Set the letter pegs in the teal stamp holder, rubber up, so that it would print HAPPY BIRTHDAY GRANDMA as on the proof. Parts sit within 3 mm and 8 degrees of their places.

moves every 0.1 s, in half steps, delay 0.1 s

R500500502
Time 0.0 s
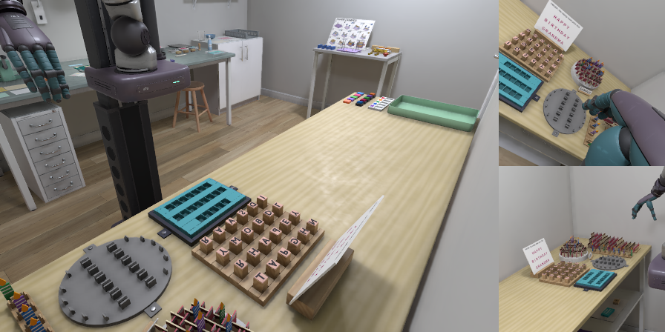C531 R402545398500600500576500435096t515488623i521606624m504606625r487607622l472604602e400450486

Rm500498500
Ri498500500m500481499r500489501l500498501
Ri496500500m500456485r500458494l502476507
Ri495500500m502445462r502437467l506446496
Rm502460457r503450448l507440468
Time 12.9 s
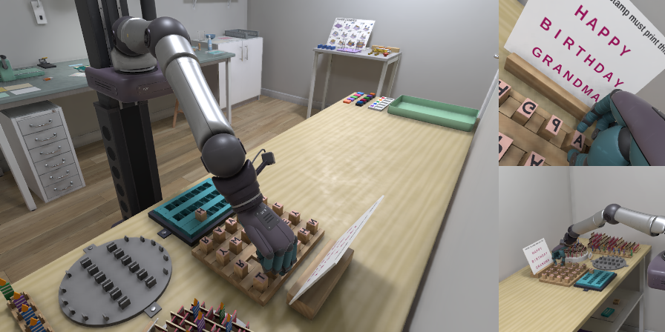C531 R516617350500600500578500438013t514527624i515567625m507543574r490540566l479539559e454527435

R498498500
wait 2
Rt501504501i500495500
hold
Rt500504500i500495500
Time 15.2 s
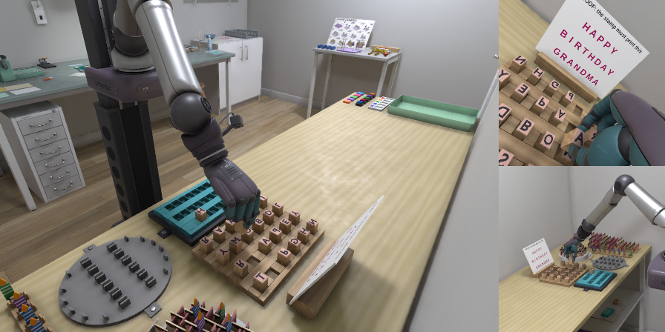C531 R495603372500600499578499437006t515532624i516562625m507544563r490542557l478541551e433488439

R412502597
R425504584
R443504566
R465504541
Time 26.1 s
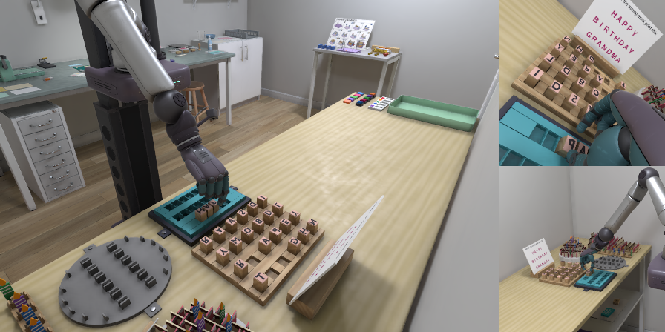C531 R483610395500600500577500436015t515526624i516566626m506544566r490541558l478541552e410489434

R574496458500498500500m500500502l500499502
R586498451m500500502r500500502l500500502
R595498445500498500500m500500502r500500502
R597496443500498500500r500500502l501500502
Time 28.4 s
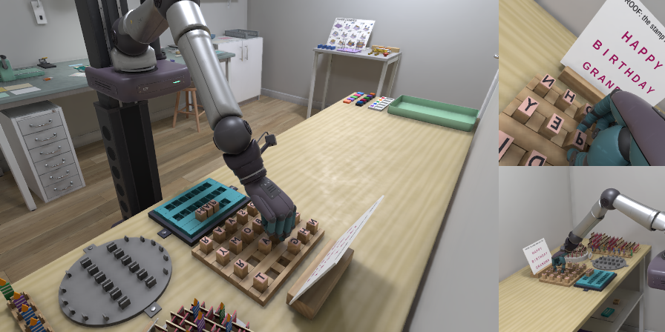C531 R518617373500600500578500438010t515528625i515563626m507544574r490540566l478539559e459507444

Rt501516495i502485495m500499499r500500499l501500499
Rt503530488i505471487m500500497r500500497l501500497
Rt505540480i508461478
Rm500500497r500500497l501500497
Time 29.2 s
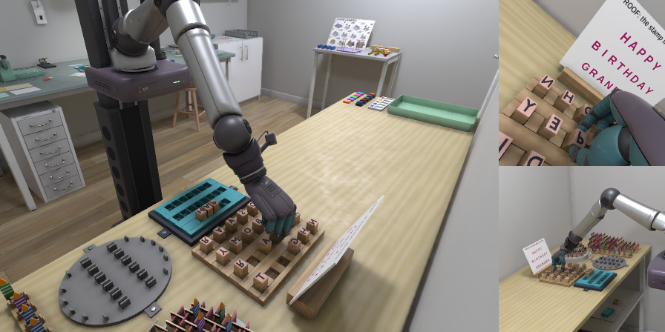C531 R518615373500600500578500438006t514532624i516562626m507544568r490540561l479539554e459505445

R496432504500504500500m500500497r500501497l500501498
R494440506500512500500
R489458509500524500500m500500497
R485478513502538500500m500501498r499501499l500501499
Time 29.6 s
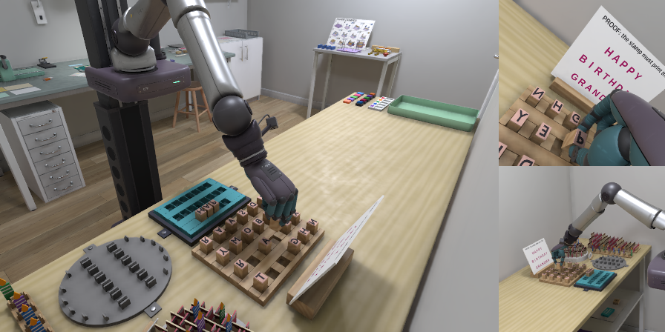C531 R518604373500600500575500434006t514532624i515562626m507544565r491541558l479540552e460497451

R479492518502556500500
R472498522500570500500e599520616
R468500528500582502500m500500499r500501499l500501499e619554644
R464498527498590502500e620588658
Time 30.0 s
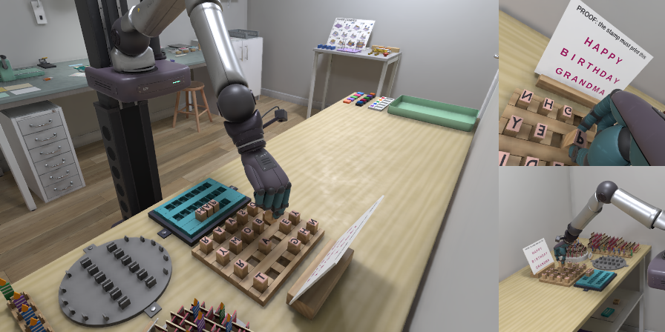C531 R515603376500600501554501416006t514532624i515562626m507545563r490542557l478541552e469497461

R464494527498594502500e605618649
R464494527498596500500
R466494529498598502500
R464496529498598502500
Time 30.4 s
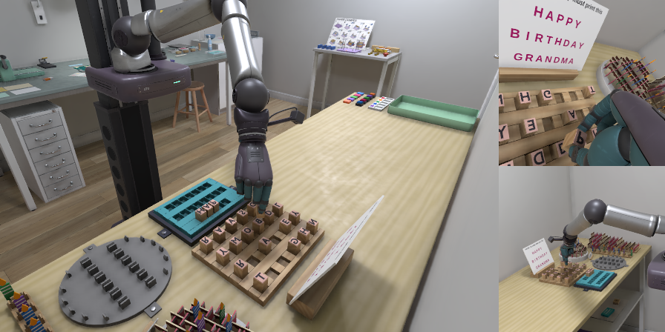C531 R509603381501600501502501400006t514532624i515562626m507545562r490542556l478542551e488513486

R462498529500598502500
R460500529500596502500
R460502529502596502500
R460502529502596502500e497548464
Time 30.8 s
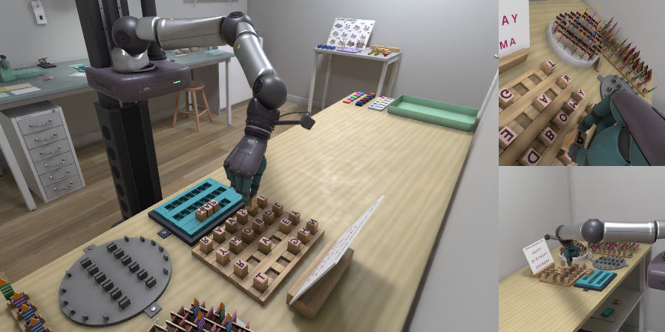C531 R502602387501600500441500420006t514532624i515562626m507545562r490542556l478542551e492530494

R458502527502598502500
R460502529502598502500
R458502529502598500500
R460500529502596500500
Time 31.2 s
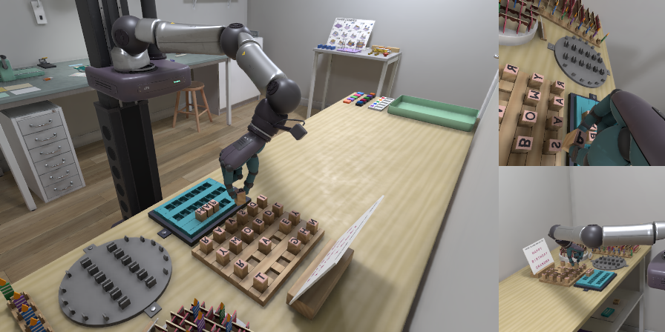C531 R497602391500600499409500459006t514532624i515562626m507545562r490542556l478542551e491535487

R460502529502596500500e478504426
R462500529502594500500
R462500527504588500500
R466498523504578498500
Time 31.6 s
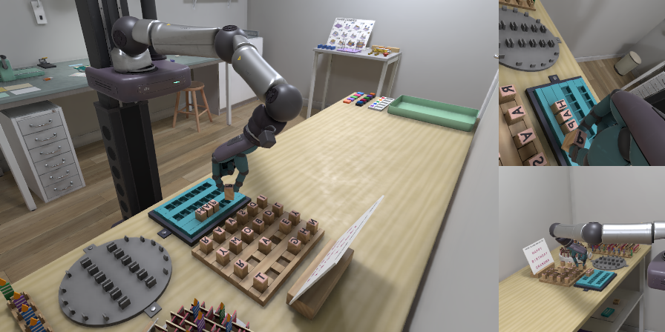C531 R491602396500600499401500516006t514532624i515562626m507545562r490542556l478542551e487535477

R473502518504564498500
R479508514502550500500
R485512511502534500500e489508481
R489514507500520500500
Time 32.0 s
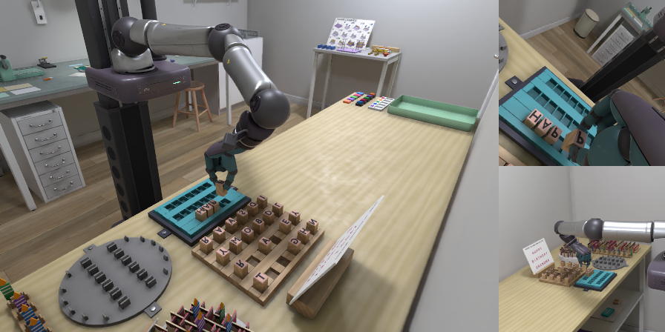C531 R486603400500600500416500555006t514532624i515562626m507545562r490542556l478542551e484533469

R494512504
hold
hold
hold
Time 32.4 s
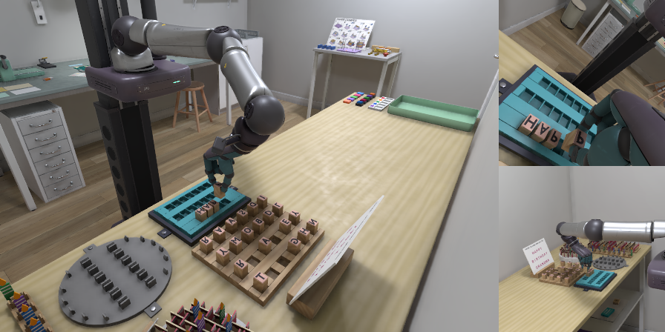C531 R485605400500600500422500562006t514532624i515562626m507545562r490542556l478542551e484535468

R496510502502502500500
R496522502502502502500
R496532504
R498534502500502502500
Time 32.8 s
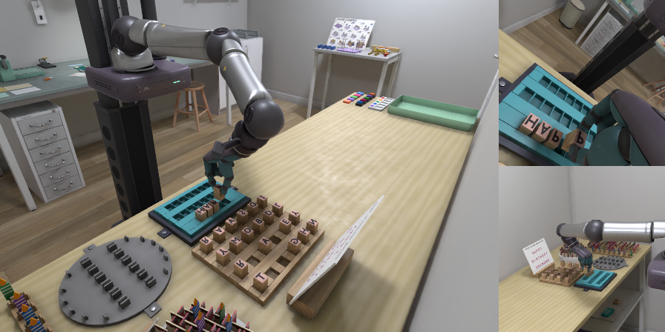C531 R485608401499600501422499563006t514532624i515562626m507545562r490542556l478542551e483536467

R498532502
R498528502
R498524502
R498524502
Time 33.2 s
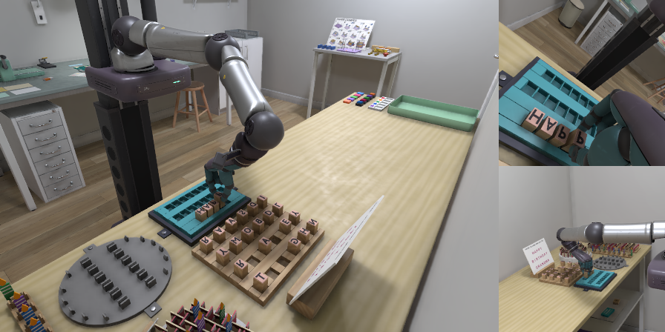C531 R485613401498600500423498563006t514532624i515562626m507545562r490542556l478542551e482539466

R498524500
R498526500
hold
hold
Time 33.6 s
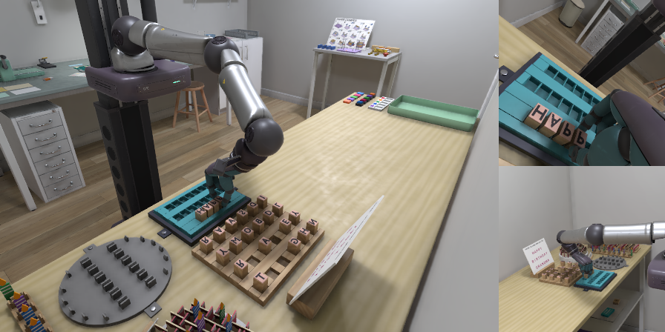C531 R485616401498600500423498563006t515532624i515562625m507545562r490542556l478542551e482541465

hold
R498506500t503520493i504478492
R498500500t500499500i500499500
R498498500t500498500i499502500
R498494500500500500500t500496500i499504500
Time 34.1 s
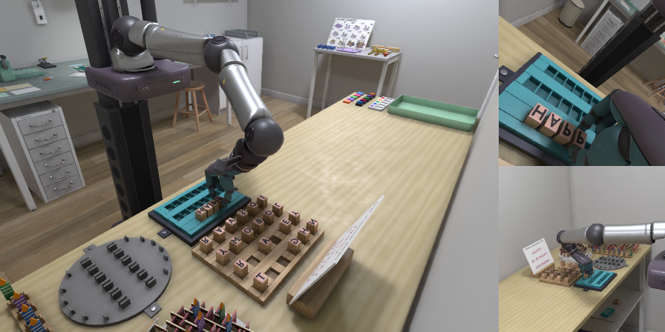C531 R485616401498600501423498563009t515530624i516563626m507545562r490542556l478542551e482541465

R498480502t500495500i500504499m500500502r500499502l500499501
R498462502i500504499m500497504r500497503l501497503e506490506
R498452498500496500500t500498500i500501500m499500507r500499506l500499504e503482508
R496452496500488500500t501500500m499500506r500499504l500499503e507486509
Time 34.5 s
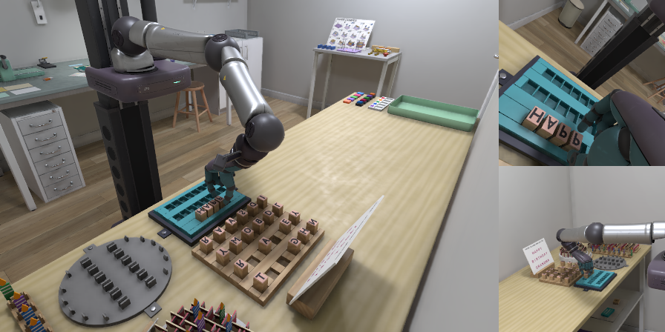C531 R485611401498600501422498563015t514526624i515568625m507543567r490540560l478540554e483539466

R499466490500476500500m500500503r500500503l501499505
R499486484500462500500m500500502r500500502
R502494474500446500500m500500502r500500502l501500504
R501498466500432500500m500500502r500500502l500500502
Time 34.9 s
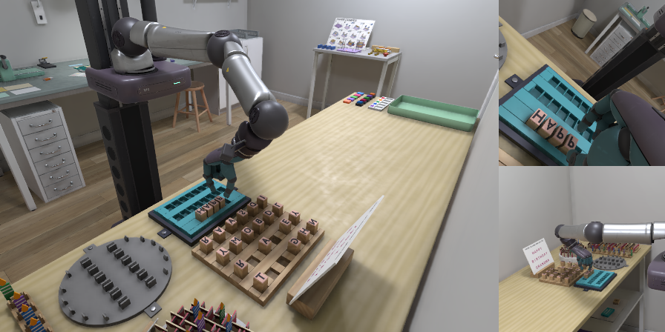C531 R485607398498600500411498546014t515526624i515568626m506543571r490540563l479539558e484537469

R503500460500418500500m500500502r500500502
R503498456500408500500m500500502r500500502e522510554
R505498456500402500500m500500502e523508566
R504498454498400500500m500500502e523504564
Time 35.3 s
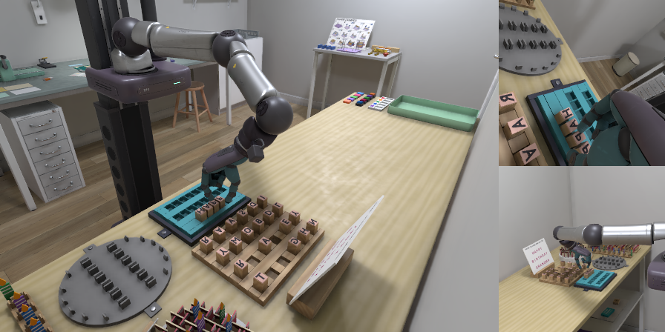C531 R486607392499600500400499503014t515526624i515567626m506543573r490540566l479539560e487538475

R504498454498400498500e519492560
R504500452498400498500
R504498452498400498500
R504498452498400500500
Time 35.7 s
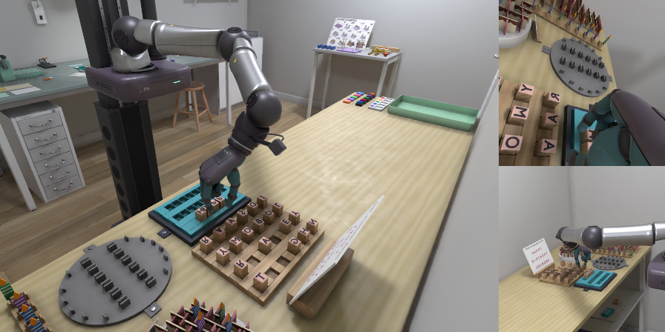C531 R487607382500600500421500439014t515526624i515567626m506543574r490540566l479539560e491535486

R502498452498400500500e498442500
R504498452498400500500e486418471
R502500452500402498500e467390439
R502500454500404498500e440368401
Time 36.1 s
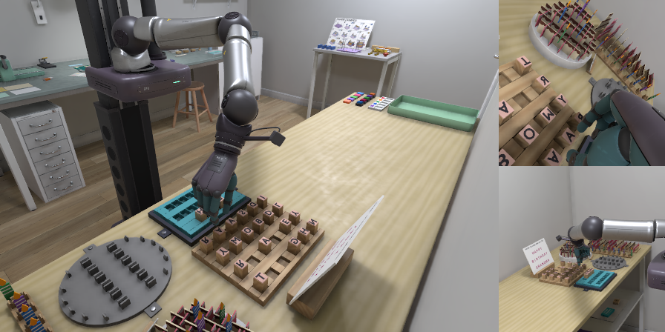C531 R488607374500600500470500405014t515526624i515567626m506543574r490540566l479539560e489522483

R501500456500408498500
R503498458498410498500
R505496458498412498500
R505492456498412496500
